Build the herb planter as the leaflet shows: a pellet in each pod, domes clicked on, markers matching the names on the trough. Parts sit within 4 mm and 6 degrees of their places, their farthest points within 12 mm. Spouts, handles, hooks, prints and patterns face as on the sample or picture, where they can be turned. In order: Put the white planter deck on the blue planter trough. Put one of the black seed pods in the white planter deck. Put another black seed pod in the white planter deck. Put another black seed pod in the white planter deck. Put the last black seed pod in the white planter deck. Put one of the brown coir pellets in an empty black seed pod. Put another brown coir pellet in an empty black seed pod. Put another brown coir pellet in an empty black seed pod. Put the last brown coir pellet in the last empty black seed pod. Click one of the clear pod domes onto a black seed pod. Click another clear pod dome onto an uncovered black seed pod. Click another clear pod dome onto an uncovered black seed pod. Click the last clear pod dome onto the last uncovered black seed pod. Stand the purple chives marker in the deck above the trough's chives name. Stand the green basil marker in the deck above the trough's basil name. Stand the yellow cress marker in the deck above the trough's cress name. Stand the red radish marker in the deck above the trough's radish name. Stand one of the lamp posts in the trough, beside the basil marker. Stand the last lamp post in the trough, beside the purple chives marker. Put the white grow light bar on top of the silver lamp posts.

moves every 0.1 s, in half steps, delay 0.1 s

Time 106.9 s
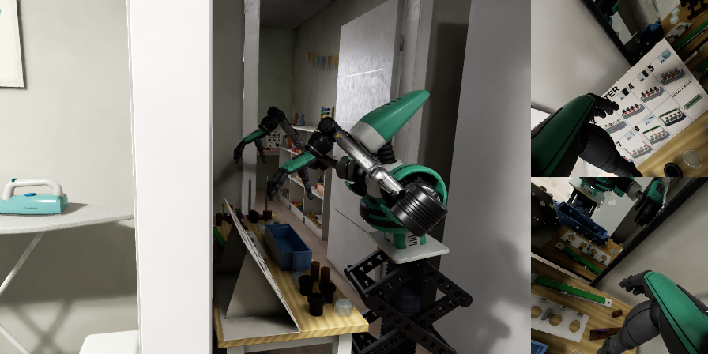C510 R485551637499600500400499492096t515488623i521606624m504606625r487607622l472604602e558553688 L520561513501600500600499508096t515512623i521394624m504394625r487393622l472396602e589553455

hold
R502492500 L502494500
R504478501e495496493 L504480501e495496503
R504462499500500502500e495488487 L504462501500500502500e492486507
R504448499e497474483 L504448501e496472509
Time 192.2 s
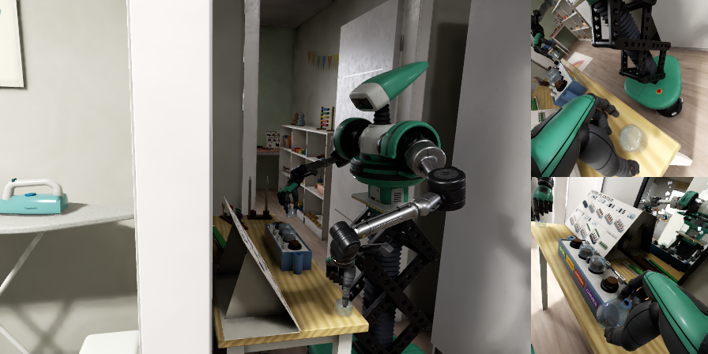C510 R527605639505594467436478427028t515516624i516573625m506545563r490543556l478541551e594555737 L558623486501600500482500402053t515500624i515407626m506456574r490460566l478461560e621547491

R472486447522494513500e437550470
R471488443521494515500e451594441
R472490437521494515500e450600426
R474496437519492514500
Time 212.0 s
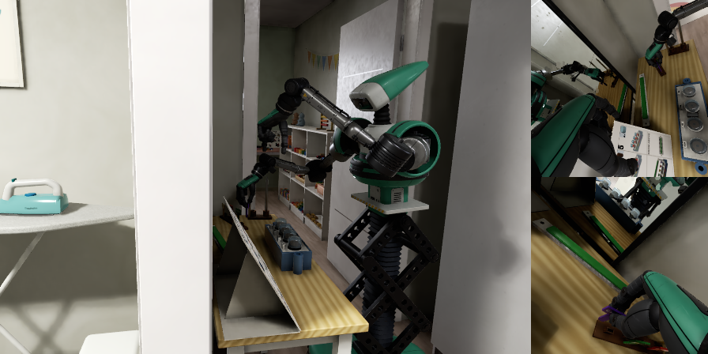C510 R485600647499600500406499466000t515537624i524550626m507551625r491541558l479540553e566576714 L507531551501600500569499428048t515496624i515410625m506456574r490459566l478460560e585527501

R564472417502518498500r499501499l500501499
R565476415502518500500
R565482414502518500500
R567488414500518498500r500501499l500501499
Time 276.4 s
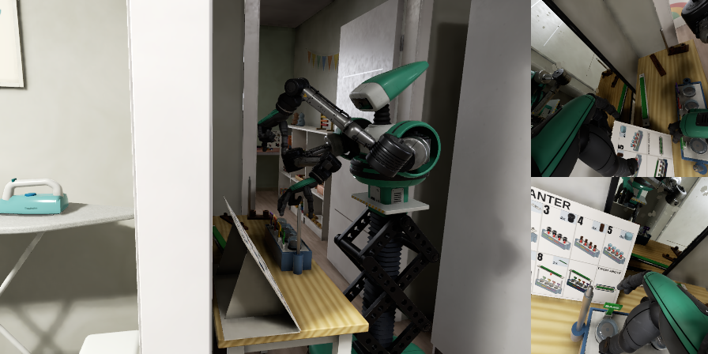C510 R526583565491596472401494512077t515502625i524594626m506595626r490540566l479539559e530551659 L507531551501600500569499428048t515496624i515410625m506456574r490459566l478460560e585527501

R458450593500506500500t500511500i500490500m500488500e487476591
R460452596500506500500t500512500i500489500m500488500e495478593
R461456598500506500500t500510500i500488500m500488500e502480597
R461460598500506500500t500503500i500489500m500494500e510482598
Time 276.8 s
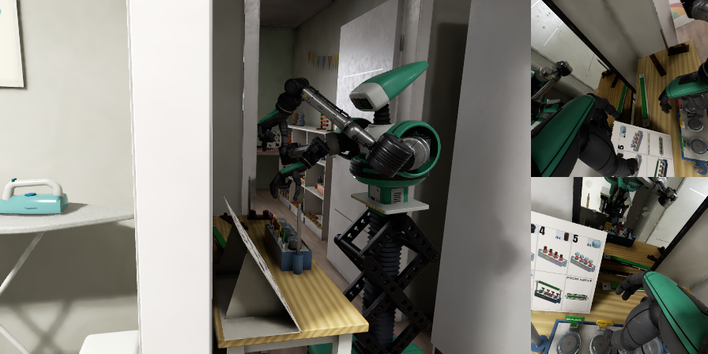C510 R516572588490595472402495516048t515517625i524581626m506579626r490540566l479539560e529546679 L507531551501600500569499428048t515496624i515410625m506456574r490459566l478460560e585527501

R463462600500506500500t500502500i500495500m500494500e518482598
R465464601500506500500t500499500i500499500m500499500e528482602
R466466603500506498500t500505499i500498499m500496499l500500499e536478600
R468468604500506498500t500501500i500498500m500499500l500499500e545476599
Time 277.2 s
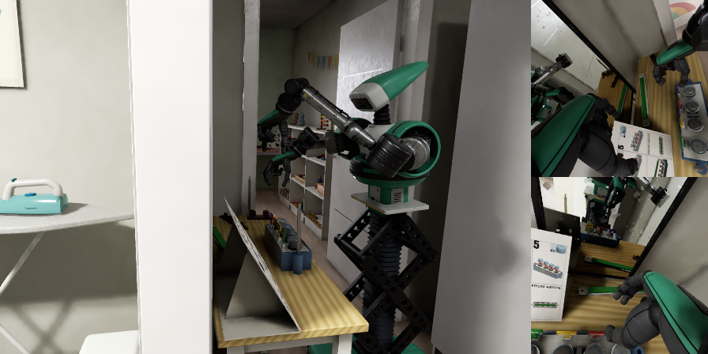C510 R509564609489595472402495521041t515518625i524575625m506574626r490540566l479539559e534542700 L507531551501600500569499428048t515496624i515410625m506456574r490459566l478460560e585527501

R470470606500506500500t500505499i500497499m500497499
R470474606500506500500t500500501i500500501m500501500
R470474606500506500500t499500500
R471478608500506500500t500499500i500501500m500501500
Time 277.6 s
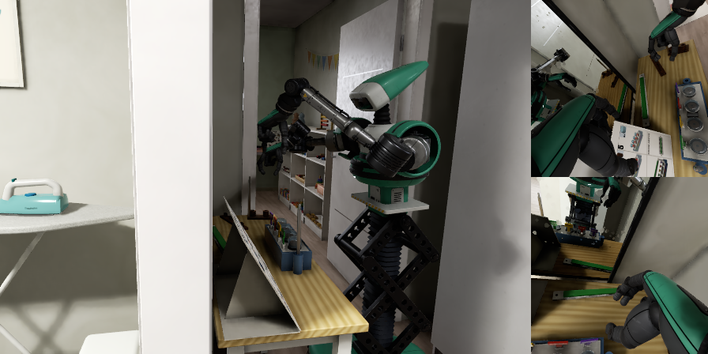C510 R503559628488595472403495524037t515521624i524573625m506573625r490540566l479539560e547537720 L507531552501600500569499428048t515496624i515410625m506456574r490459566l478460560e585527501

R475480611500506500500
R477484610498506500500
R477488610498506500500
R477492612500506500500
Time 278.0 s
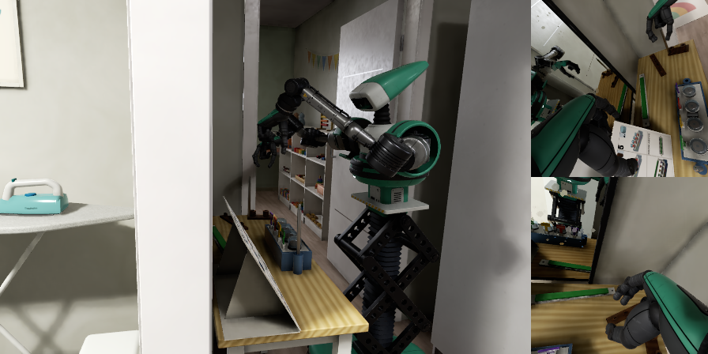C510 R497555654487595472404495528038t515521624i524573625m506573625r490540566l479539560e567530735 L507531552501600500569499428048t515496624i515410625m506456574r490459566l478460560e585527501

R478496614500506500500
R481504612500508502500
R483510613500508502500e584470518
R485518611498506500500
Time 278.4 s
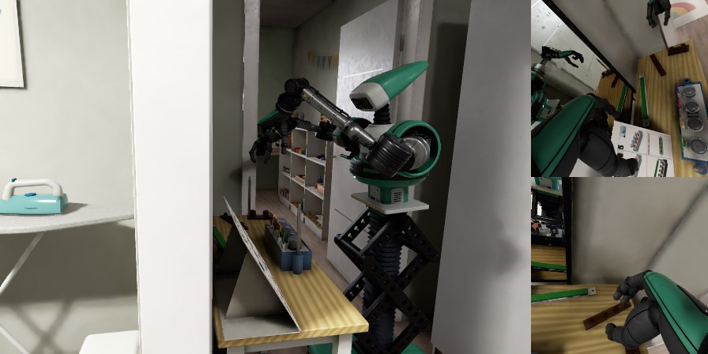C510 R493555674485595472406495532038t515521624i524573625m506573625r490540566l479539560e586522741 L507531552501600500569499428048t515496624i515410625m506456574r490459566l478460560e585527501

R485526609498506500500
R486540605500506500500
R488552598500506500500
R490568586500506500500
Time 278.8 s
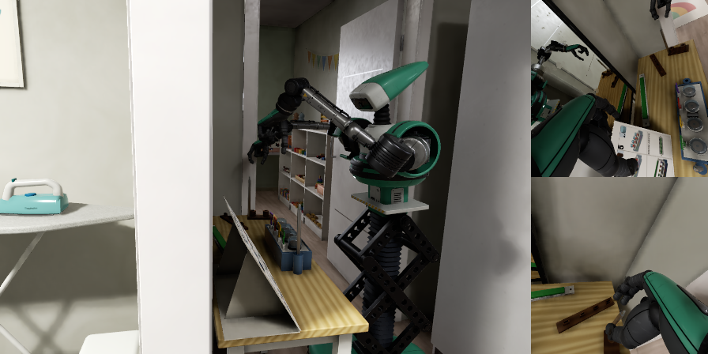C510 R490562697484595472407495536038t515521624i524573625m506573625r490540566l479539560e597518742 L507531552501600500569499428048t515496624i515410625m506456574r490459566l478460560e585527501

R491582574500506500500
R490596555500506500500
R490604537500506502500
R490610516500508502500
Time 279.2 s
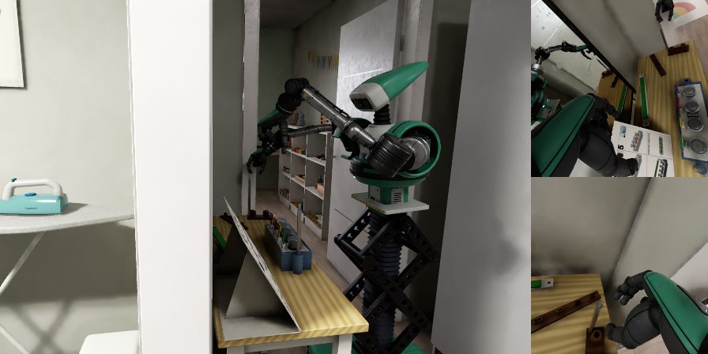C510 R488580711484595472408496540038t515521624i524573625m506573625r490540566l479539560e597518741 L507531552501600500569499428048t515496624i515410625m506456574r490459566l478460560e585527501

R491608502500508500500
R492594490
R494572489500504500500
R497540493
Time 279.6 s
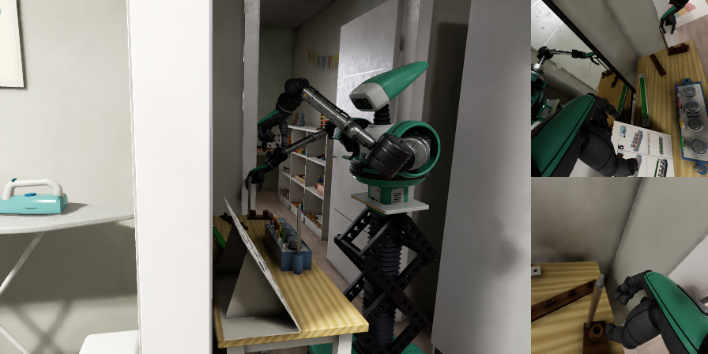C510 R486602711482594472410496544038t515521624i524573625m506573625r490540566l479539560e589523741 L507531552501600500569499428048t515496624i515410625m506456574r490459566l478460560e585527501

hold
hold
hold
hold
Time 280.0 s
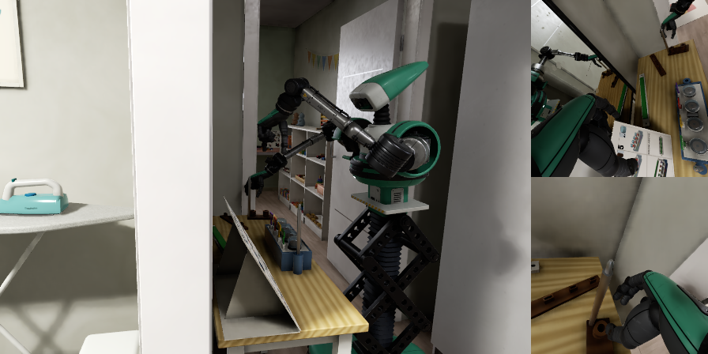C510 R486604710482594472410496544038t515521624i524573625m506573625r490540566l479539560e588523741 L507531551501600500569499428048t515496624i515410625m506456574r490459566l478460560e585527501

hold
R490506480t500505500i500496500m500496500
R482514461502500502500
R480516459m500496500
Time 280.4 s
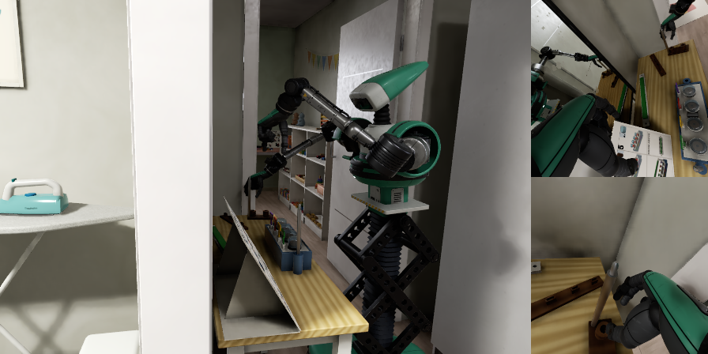C510 R484605707481594473410495544032t515524624i524571625m506571625r490540566l479539560e585525741 L507531552501600500569499428048t515496624i515410625m506456574r490459566l478460560e585527501

R484512470t500504500i500496500m500496500
Rt500503500i500496500m500496500
R499500496t500503500i500496500m500496500
Rt500504500i500496500m500496500
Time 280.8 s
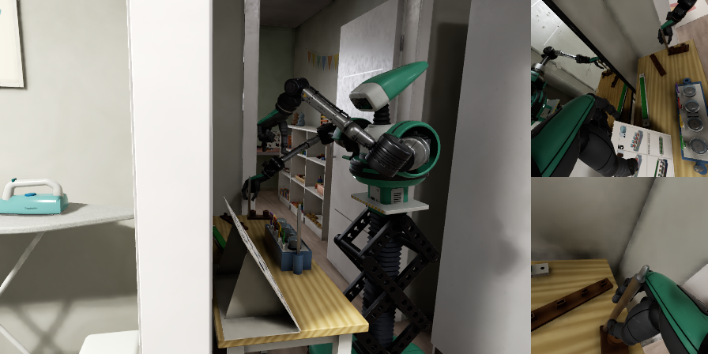C510 R482607703481594473410495544023t515528624i524566625m506566625r490540566l479539560e582527740 L507531552501600500569499428048t515496624i515410625m506456574r490459566l478460560e585527501

Rt500504500i500496500m500496500
R500500500t500504500i500496500m500496500
Rt500504500i500496500m500496500
Rt500504500i500496500m500496500
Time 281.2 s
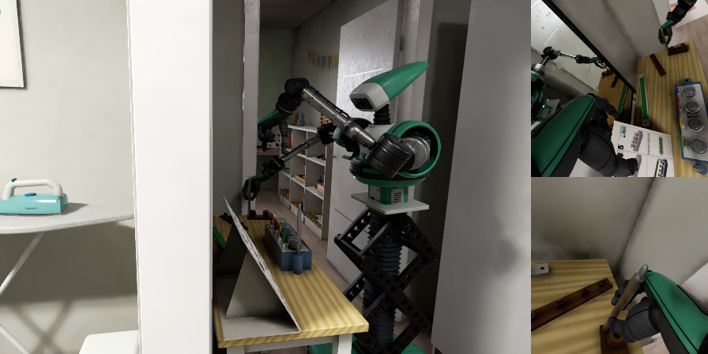C510 R482607703481594473410495544013t515533624i524561625m506561625r490540566l479539560e582527740 L507531551501600500569499428048t515496624i515410625m506456574r490459566l478460560e585527501

Rt500504500i500496500m500496500
Rt500504500i500496500m500496500
Rt500504500i500496500m500495500
Rt500499500i500495500m501500500
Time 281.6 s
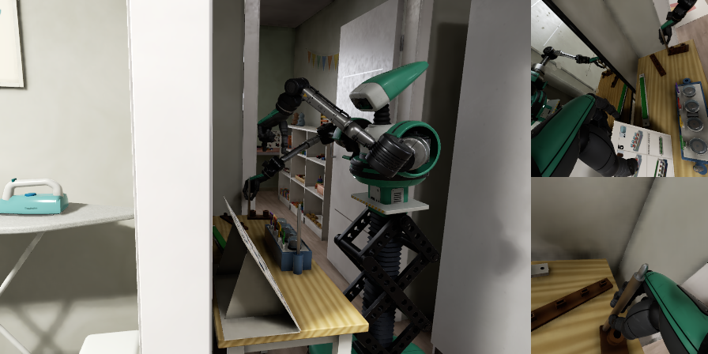C510 R482607703481594473410495544007t515535625i524557626m506557626r490540566l479539560e582527740 L507531552501600500569499428048t515496624i515410625m506456574r490459566l478460560e585527501

Rt500504498i499499499m500499499
R500496500t500509497i499498499m500498498r500500498l500501498
R500474500t501513496i499498498m499496498r500500497l501500497
R500448498500498500500t501509498l501501497
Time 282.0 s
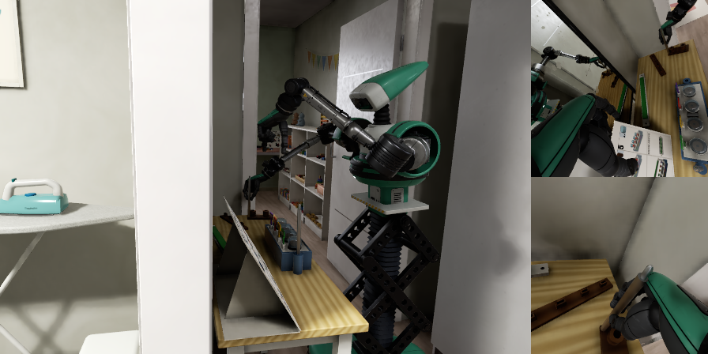C510 R482605703481594473410495544006t515536624i524558625m506558625r490540564l478539558e583527740 L507531552501600500569499428048t515496624i515410625m506456574r490459566l478460560e585527501

R507434487500492500500r500500497l501501497
R512436472500484500500i499495499r500500497
R522452452500472500500l500500498e523494505
R530466433498464500500r500500497l500500498
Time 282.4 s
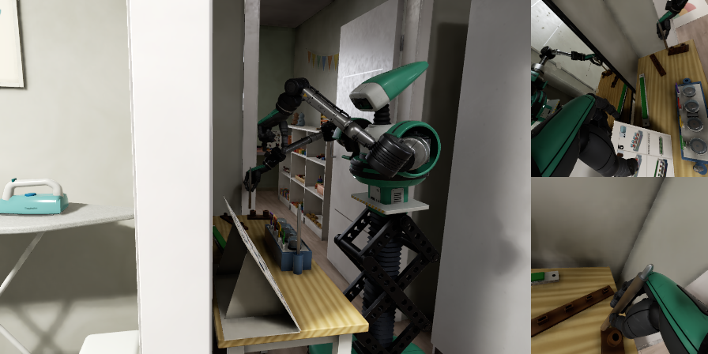C510 R485593697484594471406495534006t515537624i524558625m506557625r490540561l479540555e587524741 L507531551501600500569499428048t515496624i515410625m506456574r490459566l478460560e585527501

R537476422498462500500l500500498
R539482420500460500500t501509497i499495498m500495498r500501497l500501498
R538484418500460500500t501510497l500501498
R538486418498460500500i499494498r500501498
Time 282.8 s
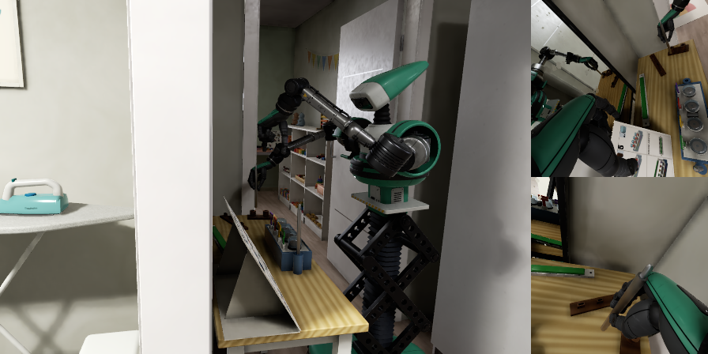C510 R494588678494594468400495503005t515537624i524557625m506557625r490541558l478541552e589523741 L507531551501600500569499428048t515496624i515410625m506456574r490459566l478460560e585527501

R538490418498460500500t501511496r500501499
R538490418500460500500r500501499l500501499
R538492416500460500500r500501499
R538494416498462500500
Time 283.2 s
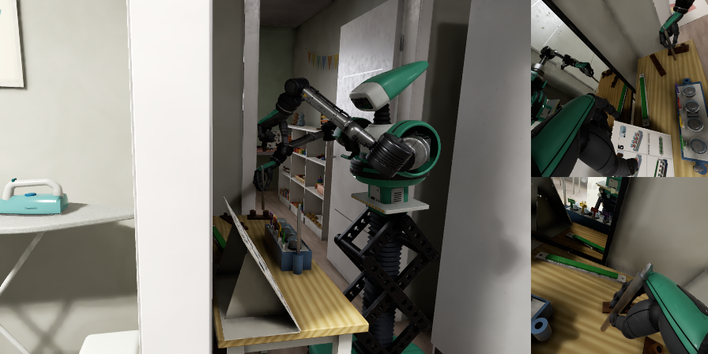C510 R501587663502595468403495478005t515537624i524557625m506557625r490542557l478542551e585525741 L507531552501600500569499428048t515496624i515410625m506456574r490459566l478460560e585527501

R540496416498462500500
R540498418500460500500t501510497r499501499
R538502418500460500500
R537508420498462500500
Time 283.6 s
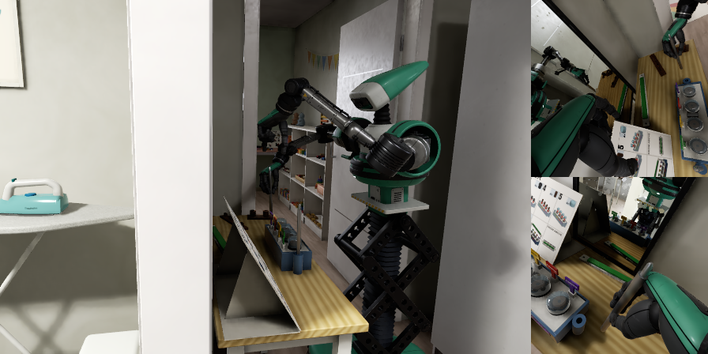C510 R509587646511595470413495451005t515537624i524557625m506557625r490542556l478542551e577529739 L507531552501600500569499428048t515496624i515410625m506456574r490459566l478460560e585527501

R530516435498468500500
R522522454500474500500
R511516476500486500500
hold
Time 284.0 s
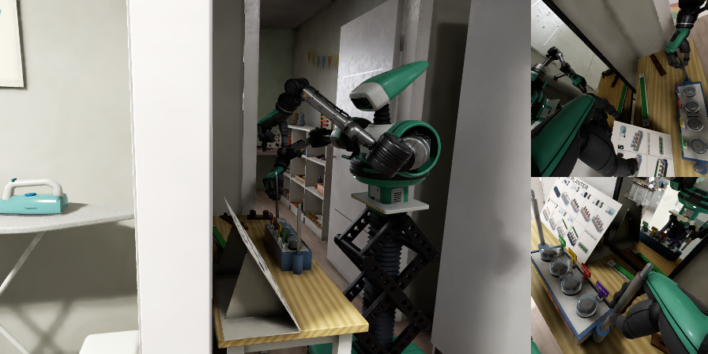C510 R514590636517595472423495436005t515537624i524557625m506557625r490542556l478542551e570533736 L507531551501600500569499428048t515496624i515410625m506456574r490459566l478460560e585527501

R500500500500500500500
hold
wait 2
R504500503501500506500
R505500503501500513500
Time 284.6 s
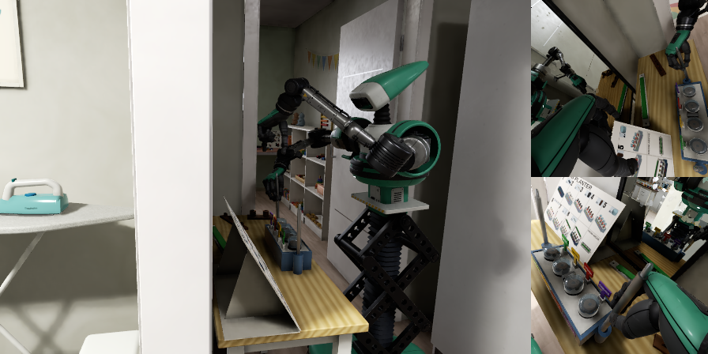C510 R514591636515595472423494436005t515537624i524557625m506557625r490542556l478542551e570533736 L507531551501600500569499428048t515496624i515410625m506456574r490459566l478460560e585527501

R506502501
R502506500
R498508498
R496508497
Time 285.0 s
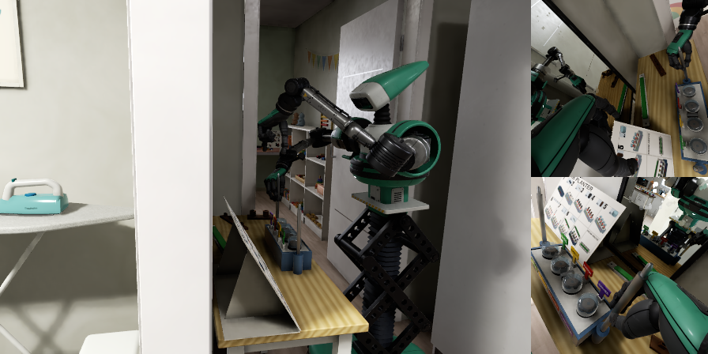C510 R515592636512596473424491436005t515537624i524557625m506557625r490542556l478542551e571533736 L507531552501600500569499428048t515496624i515410625m506456574r490459566l478460560e585527501

R496510499
R498512500
R498508500
hold
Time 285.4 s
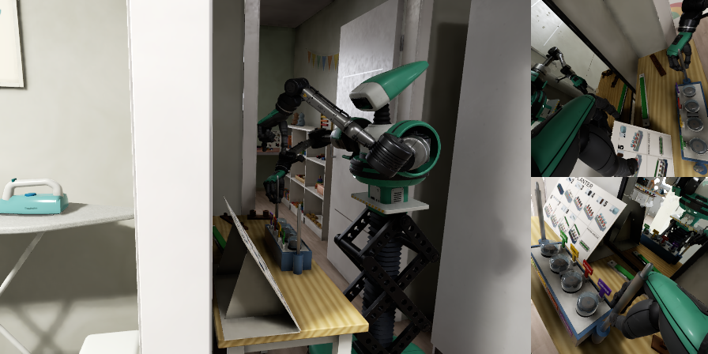C510 R514594636512595473424491436005t515537624i524557625m506557625r490542556l478542551e570534736 L507531552501600500569499428048t515496624i515410625m506456574r490459566l478460560e585527501

hold
hold
R502506500500500502500t501515494i498491496m500492496
R504508501t501516494
R504512501t501517494i498490496m500491496
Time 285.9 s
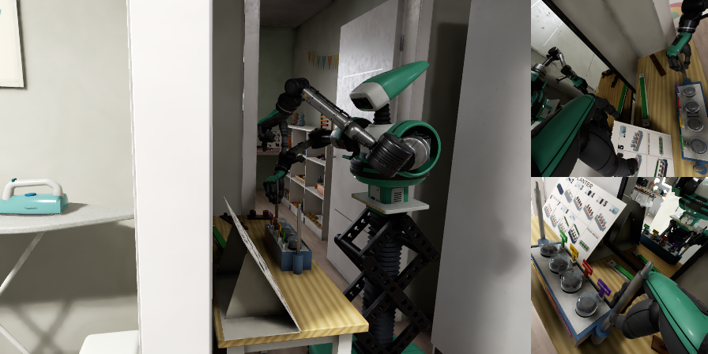C510 R514594636511595472424490436004t516537624i524557625m506557625r490542556l478542551e570534736 L507531551501600500569499428048t515496624i515410625m506456574r490459566l478460560e585527501

R502514500r500501500
R500520502
R502524502
R502528500
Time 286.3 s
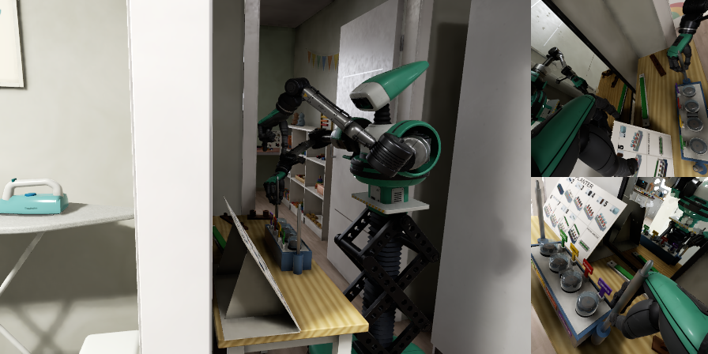C510 R514595636510595472424489436004t516538624i524557625m506557625r490543556l478542551e570534736 L507531551501600500569499428048t515496624i515410625m506456574r490459566l478460560e585527501

R502532500
R502532502
R501532504
R501532504
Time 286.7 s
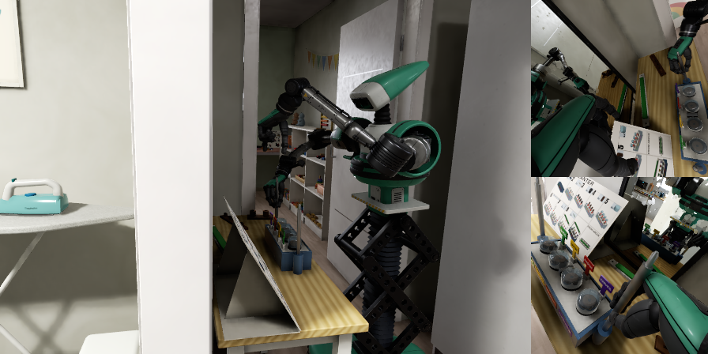C510 R514598635510595472424489436003t517539624i524556625m506558625r490543556l478542551e569535735 L508531551501600500569499428048t515496624i515410625m506456574r490459566l478460560e585527501

R501534504
R501536504
R501534504
R504528503t498515494m499489495
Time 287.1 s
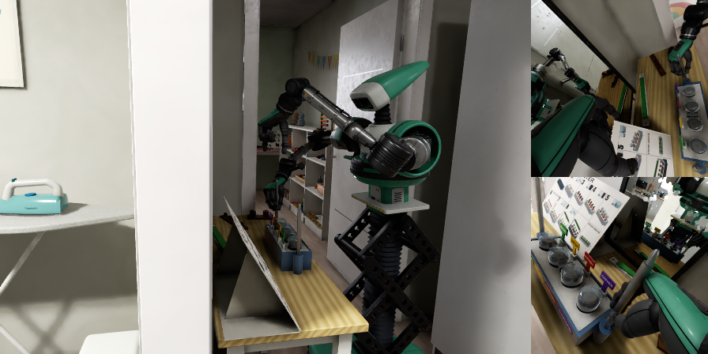C510 R514602635510595471424489436003t518539624i524556625m506558625r490543556l478542551e569537735 L508531551501600500569499428048t515496624i515410625m506456574r490459566l478460560e585527501

R502520502
R501510504
R501504504
R501502504
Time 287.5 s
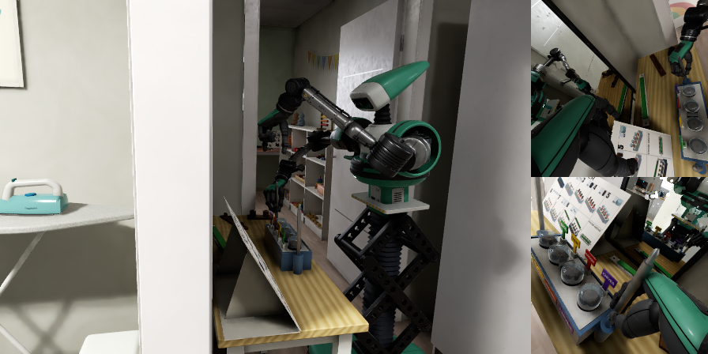C510 R514603635510595472424489436003t517539623i524556625m505558625r490543556l478542551e569537735 L507531551501600500569499428048t515496624i515410625m506456574r490459566l478460560e585527501

Rt497514495
R500502502502500500500
hold
hold
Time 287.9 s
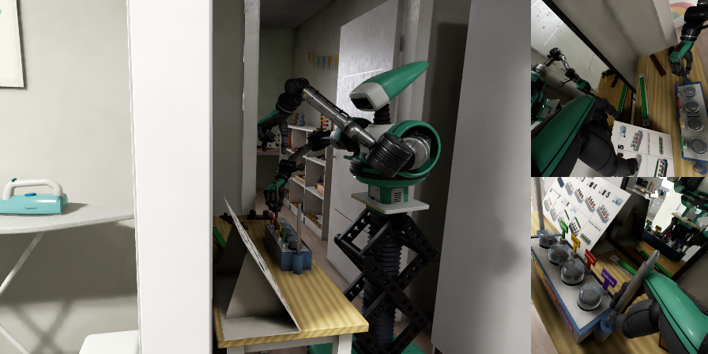C510 R514603635510595472424490436003t517539624i524556625m505558625r490543556l478542551e569537735 L507531551501600500569499428048t515496624i515410625m506456574r490459566l478460560e585527501

R500510502t498517493i497490496m500487493
R502518502t498519492i497489496m500486493
R501524504t498520491i497489495
R501532504
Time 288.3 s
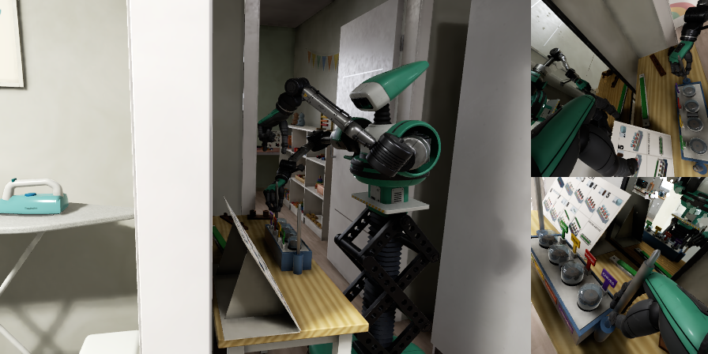C510 R514603635510595472424489436003t517539623i524555625m505558625r490543556l478542551e569537735 L508531551501600500569499428048t515496624i515410625m506456574r490459566l478460560e585527501

R499534504m500486493
R499530504
R501524504
R501518504t501522490i498490496m500488494
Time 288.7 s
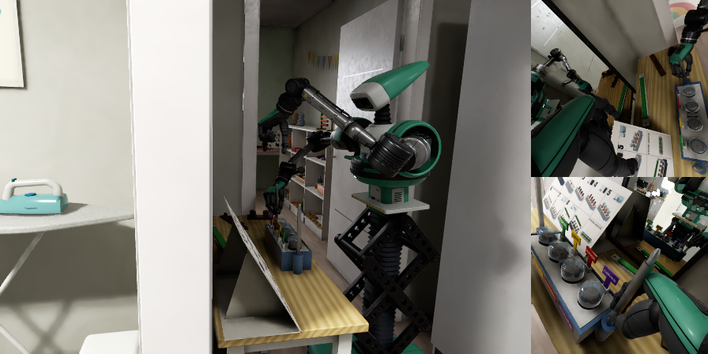C510 R514606635510595472424489436003t517539623i524555624m506558625r490543556l478542551e568538735 L508531551501600500569499428048t515496624i515410625m506456574r490459566l478460560e585527501

R501510504
R501502504
R502500502
R502500502
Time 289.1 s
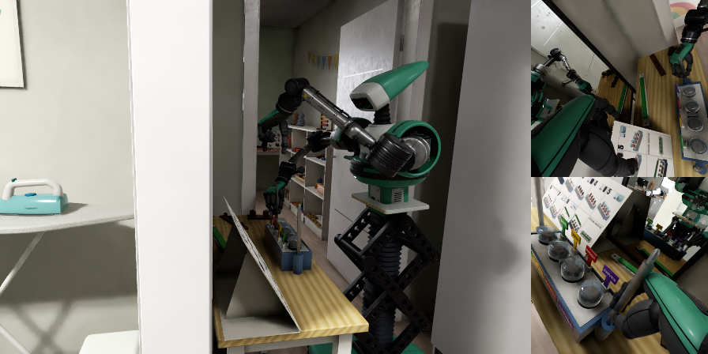C510 R514605636510596472424490436003t518539623i525556625m507559625r490543556l478542551e568538735 L507531551501600500569499428048t515496624i515410625m506456574r490459566l478460560e585527501

hold
hold
Rt500511496i498494498m499493497
R500502502t501500500i500499500m500499500
Rt500499500i500501500m500501500
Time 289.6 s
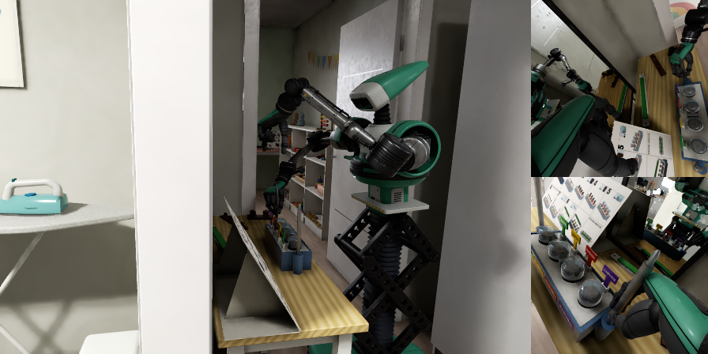C510 R514605636510596472424490436004t518539623i525557625m506559625r490543556l478542551e568537735 L507531551501600500569499428048t515496624i515410625m506456574r490459566l478460560e585527501

R502502502t500498500i500502500m500502500
R502502502t499498500m500503500
R500500502t499497500i500502500m500503500
R497498505t499491501i500509500m500509500r500498503l501498502
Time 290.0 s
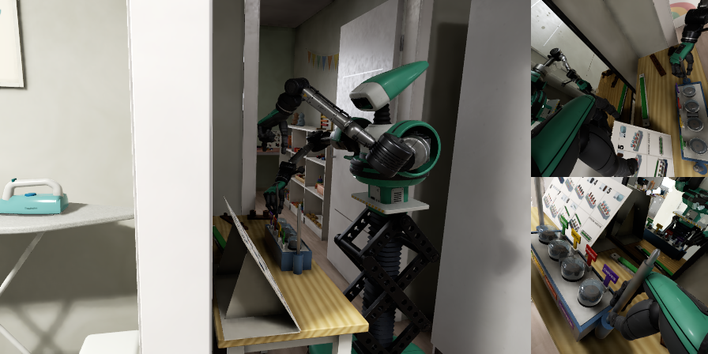C510 R514606636511596473424490436010t518536623i525560625m507562625r490543556l478542551e569537735 L507531551501600500569499428048t515496624i515410625m506456574r490459566l478460560e585527501

R491494512t498485501i500516499m500513500r500497504l500499503
R483488521t498481501i500523499m500516500r500498507l501498506
R478482526t498479501i498520500m500517500r500500504l500499504
R480472526t499479500i498517500m500517500r500500503
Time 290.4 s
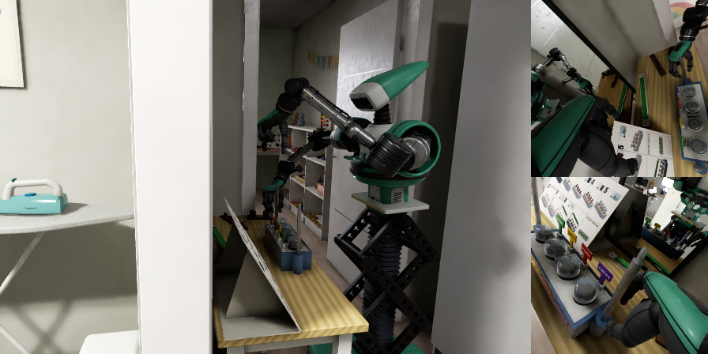C510 R511604640511596473424490436048t515517625i525582625m507579626r490541562l478540556e570536736 L507531552501600500569499428048t515496624i515410625m506456574r490459566l478460560e585527501

R483462521t500480500i499514501m500518500r500500502l500500502
R492458511t500481499i500515500m500518499r500500502
R498462502t500485499i500513500m500514500r500500502
R500476498r500500502l501500501
